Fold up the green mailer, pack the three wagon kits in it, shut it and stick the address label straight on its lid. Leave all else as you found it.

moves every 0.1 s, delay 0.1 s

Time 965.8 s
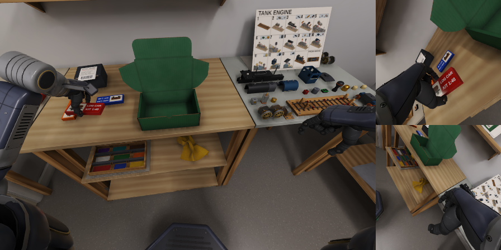C550 R589587308500600500442500581044t515506624i515587625m506543574r490540566l479539560e622590237 L413595353474596500499500400029t515484624i515425625m506455563r490458556l478458551e385588273

L554500510e518491539
L554500510500498499500e522491539
L553500510500497499500
L553499510500497500500
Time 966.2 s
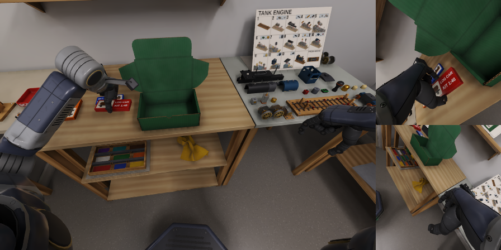C550 R589587308500600500442500581044t515506624i515587625m506543574r490540566l479539560e622590237 L436595357474597499503499400029t515484624i515425625m506455563r490458556l478458551e393585290

L553499510500498500500
L553499510501498500500e537489534
L553500509501497500500e539488531
L553500509e543489528
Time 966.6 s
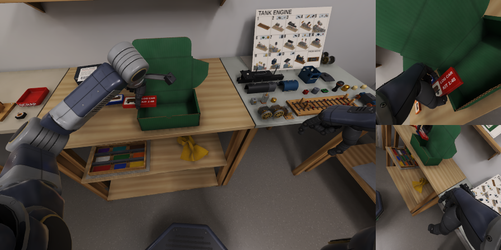C550 R589587308500600500442500581044t515506624i515587625m506543574r490540566l479539560e622590236 L460595361474596498507500400029t515484624i515425625m506455563r490458556l478458551e408580306

L551502510500498500500e545492524
L543512509500498499500e538498516
L532525508
L516537506501499500500
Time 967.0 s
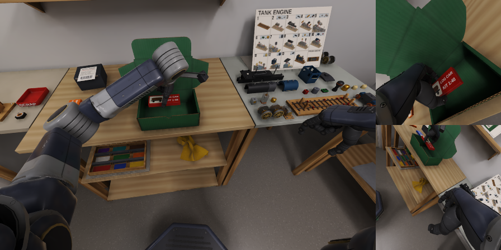C550 R589587308500600500442500581044t515506624i515587625m506543574r490540566l479539560e622590236 L481599365474596497510499401029t515484624i515425625m506455563r490458556l478458551e426577316

L503543503
L498538501
L498528500e496512494
L499514499
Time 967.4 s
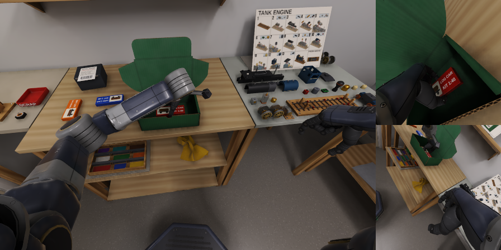C550 R589587308500600500442500581044t515506624i515587625m506543574r490540566l479539560e622590236 L483616367474596497511500401029t515484624i515425625m506455563r490458556l478458551e429586314

L499503499
L499500499
hold
Lt501491499i500509499r500499500
Lt500497500i500503500
Lt500501500i500499500r500501500
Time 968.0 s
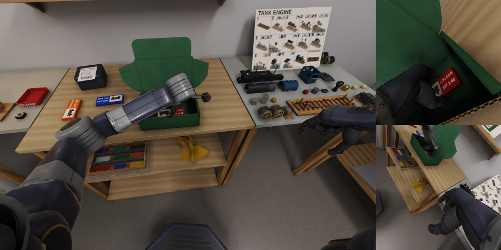C550 R589587308499600500442500581044t515506624i515587625m506543574r490540566l479539560e622590236 L483618367474596497511500401029t515484624i515425625m506455563r490458556l478458551e428587313

Lt500502500i501498500r500501500
Lt500503500i500497500
Lt500504500i500496500
Lt500510500i500489500m500501505r500500503l501502502
Lt500510500i500488500m500501506r500501503l500501503
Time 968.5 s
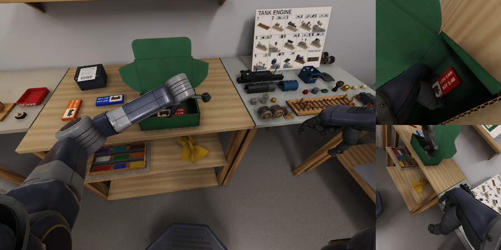C550 R589587308499600500442500581044t515506624i515587625m506543574r490540566l479539560e622590236 L483618367474596497511500401035t515488624i515421625m506455563r490458556l478458551e428587313

Lt501509500i501489500m500500506r500501507l501502506
Lt500501500i501493499m500500506
L499497499t500498500i500498500m500500506l500500503
L499480498t500495500i500503500r500500503l500500503
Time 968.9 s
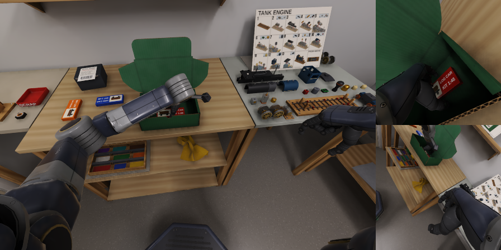C550 R589587308500600500442500581044t515506624i515587625m506543574r490540566l479539560e622590236 L483618367474596497511500401050t515497624i515408625m506456571r490459563l479461557e428587313

L499462497t500492500i500510501m499500500r500500501l500500501
L499454496t500488500i500514500m500500497r500500497l501500498
L496456496500500499500t500499500i500502500m500500501r500500501l501500501e499477507
L479468493500500496500t500505500i500496500
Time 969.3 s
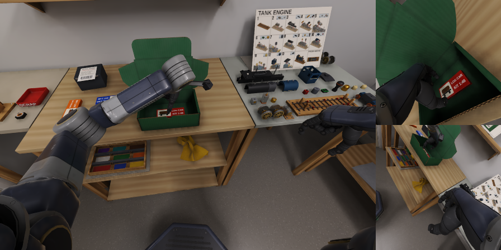C550 R589587308500600500442500581044t515506624i515587625m506543574r490540566l479539560e622590236 L483603366474597497511500401034t515487624i515419626m506456572r490459563l479460557e429581316

L461482490500499493500r500500502l500500502
L451493488501499492500r500500502l500500501
L448497488501499492500r500500501e457516472
L448498487501499491500e458517467
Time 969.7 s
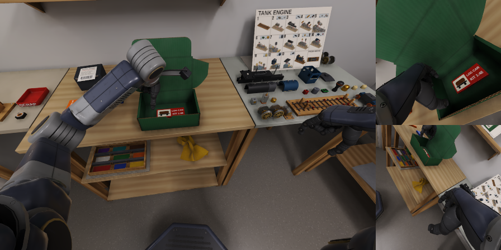C550 R589587308499600500442500581044t515506624i515587625m506543574r490540566l479539560e622590236 L467596362484599498512500401044t515494624i515413626m506456574r490460566l479461559e417581311

L449499488501499491500e463518464
L449499489501499492500e468519462
L448499493502499491500e474517462
L450499503502499491500
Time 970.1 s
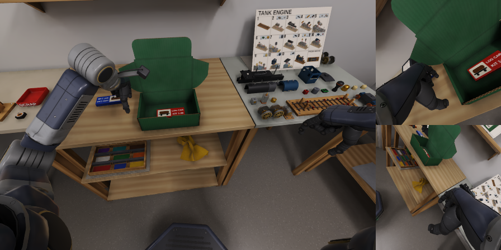C550 R589587308500600500442500581044t515506624i515587625m506543574r490540566l479539560e622590237 L445595358497600500513500401044t515494624i515413626m506456574r490460566l479461560e400589296

L452499515501499491500
L458500527501499490500
L464500535502499491500
L468500538502499492500
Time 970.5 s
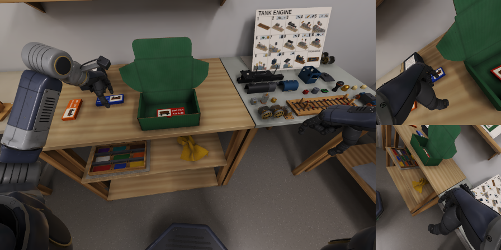C550 R589587308500600500442500581044t515506624i515587625m506543574r490540566l479539560e622590237 L426595367512599502515500401044t515494624i515413626m506456574r490460566l479461560e395593286

L470501539502498492500e501488511
L473508537502499493500
L478517533501499494500
L488527526
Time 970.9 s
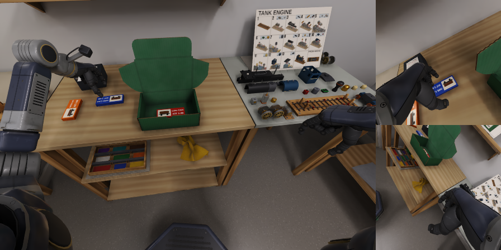C550 R589587308500600500442500581044t515506624i515587625m506543574r490540566l479539560e622590237 L414598384524597503516499401044t515494624i515413626m506456574r490460566l479461560e395589289

L495531518
L500522509
hold
L501500499501500500500
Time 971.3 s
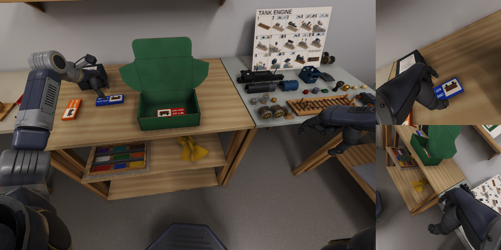C550 R589587308500600500442500581044t515506624i515587625m506543574r490540566l479539560e622590236 L411608390525597503517499401044t515494624i515413626m506456574r490460566l479461560e399591292

hold
L500502499
L499513498500499500500
L498525497
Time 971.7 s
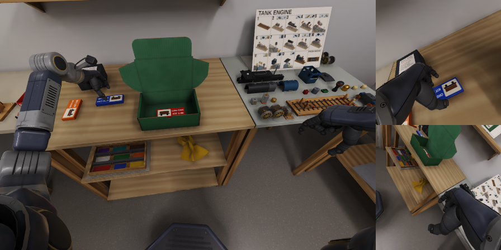C550 R589587308500600500442500581044t515506624i515587625m506543574r490540566l479539560e622590236 L412609390525597504517500401044t515494624i515413626m506456574r490460566l479461560e399592292

L498525498500499500500
L499519499
L500510499
L500503499
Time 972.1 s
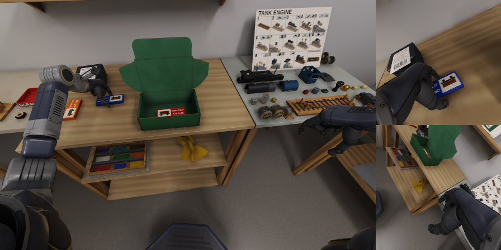C550 R589587308500600500442500581044t515506624i515587625m506543574r490540566l479539560e622590236 L411619390526597504518499402044t515494624i515413626m506456574r490460566l479461560e401597289

hold
Lt500497500i500502500m500500499
Lt500492500i500507500m500500497r500500497l500500498
Lt500488500i500511500
Lt500488500i500511500m500500497r500500497l501500497
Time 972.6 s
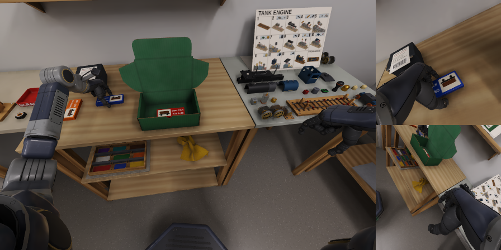C550 R589587308500600500442500581044t515506624i515587625m506543574r490540566l479539560e622590237 L411619390525597504518500402040t515491624i515416626m506456573r490460565l479461559e401598289

Lt500488499i500511499m500500497r500500497l501499497
L500500499t500489498i501511498m500500497r500500497
L500494499t500489498i501511498m500500497r500500497l500500498
L500486499t500489498i501512498m500500497r500500497l500500498e495491502
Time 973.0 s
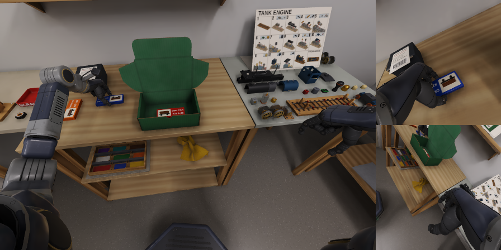C550 R589587308500600500442500581044t515506624i515587625m506543574r490540566l479539560e622590237 L411619390525597504518500402029t515483624i515423625m506456569r490460561l479460556e401598289

L500477499m500500497l500500498
L500473499t501489499m500500497r500499497l500499498
L500481499
L500493499m500500497l500499498
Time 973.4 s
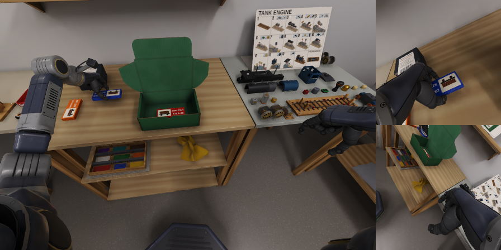C550 R589587308500600500442500581044t515506624i515587625m506543574r490540566l479539560e622590236 L411611390525597504518500402028t515483624i515423625m506456566r490460558l479460553e399593291

hold
Li501511499m500499498r500499499
L500496497
L503478490
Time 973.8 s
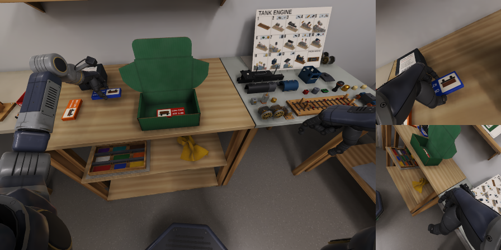C550 R589587308500600500442500581044t515506624i515587625m506543574r490540566l479539560e622590236 L411609390525597504518499402028t515483624i515423625m506456563r490459557l478459552e399592291

L507461480r499499499
L516464468
L526479460500501500500e493507485
L531491456500502500500e495514482
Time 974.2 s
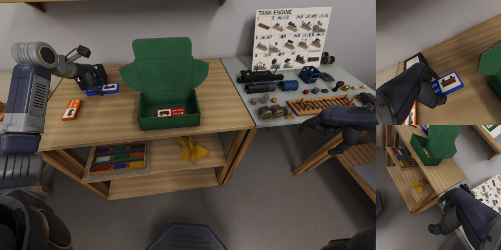C550 R589587308500600500442500581044t515506624i515587625m506543574r490540566l479539560e622590236 L416596380525597505518500402029t515483624i515423626m506455563r490457556l478459551e396591289

L534498456e499517483
L539500459499502499500
L543500465
L549501479499502500500
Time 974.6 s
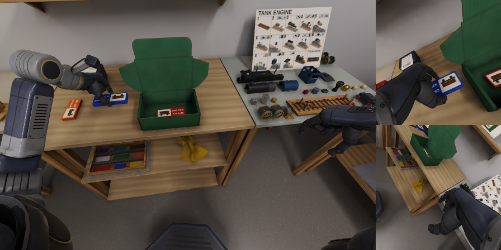C550 R590587308500600500442500581044t515506624i515587625m506543574r490540566l479539560e622590237 L431595362525597505516501401029t515483624i515423626m506455563r490457556l478459551e395598282

L554501493e513498520
L556500504499502500500e515493527
L555499509e518491530
L554500510500502499500e523491531
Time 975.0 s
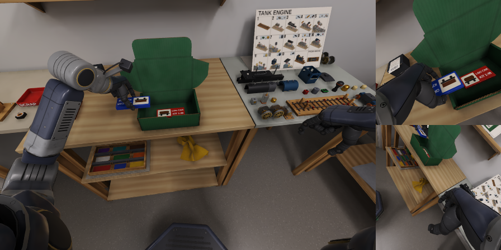C550 R589587308500600500442500581044t515506624i515587625m506543574r490540566l479539560e622590237 L454595359525597503513500401029t515483624i515423626m506455563r490457556l478459551e401598289

L554501510e526491530
L552504511500501500500e528492527
L547511510500501500500e527497520
L529527508e516511503
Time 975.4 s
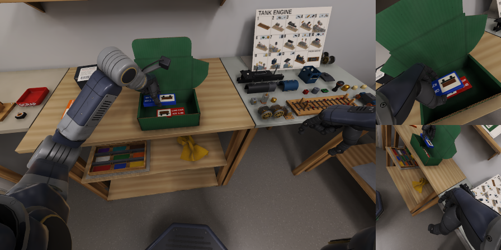C550 R589587308500600500442500581044t515506624i515587625m506543574r490540566l479539560e622590237 L478597364525597502511499401029t515483624i515423626m506455563r490457556l478459551e412594302

L510540505e505522488
L500538502e500522484
L498529500e499517487
L499515500
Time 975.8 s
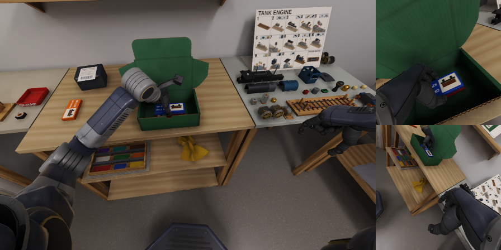C550 R589587308500600500442500581044t515506624i515587625m506543574r490540566l479539560e622590236 L483612366525597502511499401029t515483624i515423626m506455563r490457556l478459551e416600300

hold
hold
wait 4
L498499499
hold
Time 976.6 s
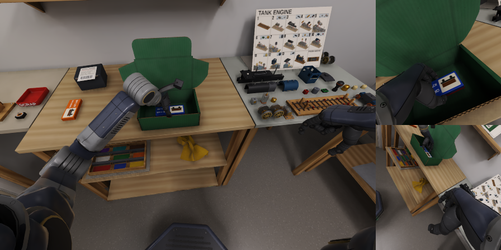C550 R589587308500600500442500581044t515506624i515587625m506543574r490540566l479539560e622590237 L483614366525597502511499401029t515483624i515423626m506455563r490457556l478459551e416602298

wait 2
Lt501494499i501505499
Lt501500500i500501500
Lt500502500i500498500
Lt500503500i500497500
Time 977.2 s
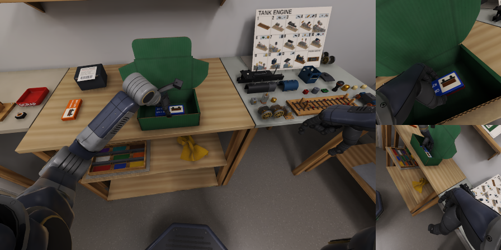C550 R589587308500600500442500581044t515506624i515587625m506543574r490540566l479539560e622590237 L483614366525597502511499401030t515483624i515422625m506455563r490457556l478459551e416602298

Lt500504500i500496500
Lt500507500i500493500m500501503r500501502l500500502
Lt500508500i500493500m500501507r501503503l500501504
Lm500502507r500502506l500501503
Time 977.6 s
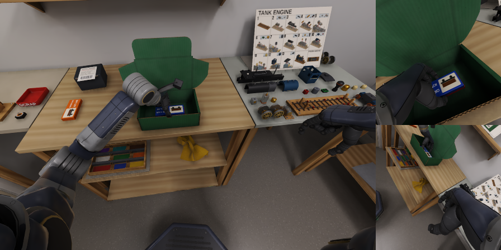C550 R589587308500600500442500581044t515506624i515587625m506543574r490540566l479539560e622590237 L483614366525597502511499401036t515488624i515418626m506455563r490458556l478459552e416602298

Lm500501507r500501504l501502505
Lm500500505r500500503l500500503
L500489498m500499504r500500502
L500471497r500500502l500500502
